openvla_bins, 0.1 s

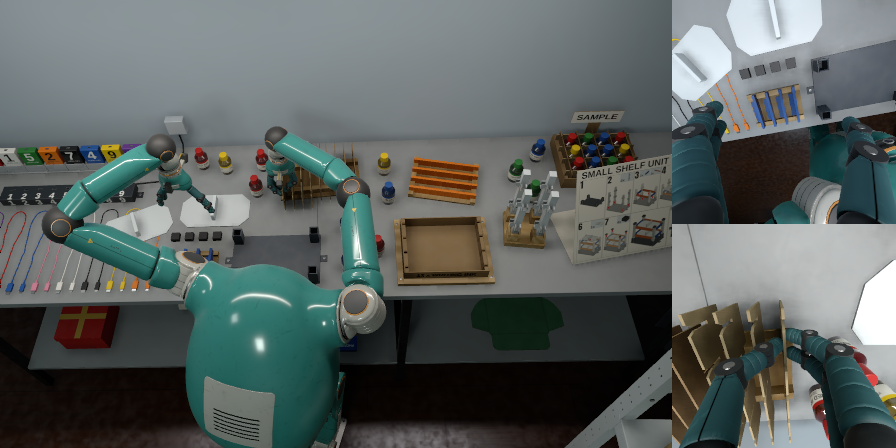R -172 -114 1891, 0 57 82, -100 6 -4, 0, tips 0 -8 146, 12 8 147, -12 8 147. L -424 -57 1650, 5 57 82, 96 19 -19, 126, tips 0 75 145, 12 -74 147, -12 -74 147. Base. Camera 1551, -5 -57 -82

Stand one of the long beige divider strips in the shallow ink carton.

128 128 128 128 128 128 0 128 130 127 128 126 127 128 126 127 128 128 128 128 128 128 255 128 128 128 128 128 128 128 128 128 128 128 128
